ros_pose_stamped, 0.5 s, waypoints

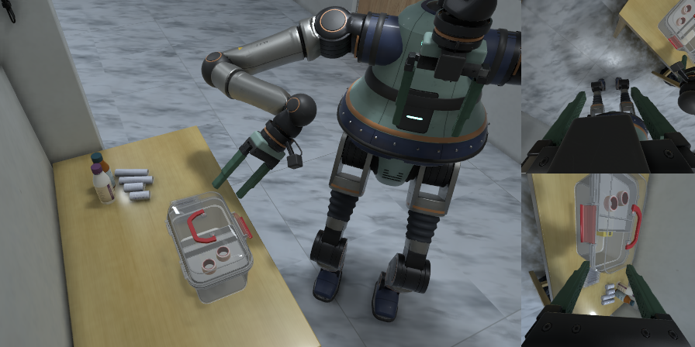R 441 -349 155, 51 -51 -70, 49 -50 72, 65. L 411 -2 401, 0 0 -100, 0 -100 0, 80. Camera 991 -70 784, -68 -25 -69, -35 94 0
right_pose: {position: {x: 0.4405, y: -0.3492, z: 0.1550}, orientation: {x: 0.853, y: 0.347, z: 0.150, w: 0.360}}
right_gripper: {position: 0.0645}
left_pose: {position: {x: 0.4110, y: -0.0023, z: 0.4007}, orientation: {x: 1.000, y: 0.000, z: 0.001, w: 0.000}}
left_gripper: {position: 0.0800}

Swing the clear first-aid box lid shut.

right_pose: {position: {x: 0.4210, y: -0.3309, z: 0.2088}, orientation: {x: 0.853, y: 0.349, z: 0.146, w: 0.359}}
right_gripper: {position: 0.0800}
left_pose: {position: {x: 0.4111, y: -0.0019, z: 0.4004}, orientation: {x: 1.000, y: 0.001, z: 0.001, w: 0.001}}
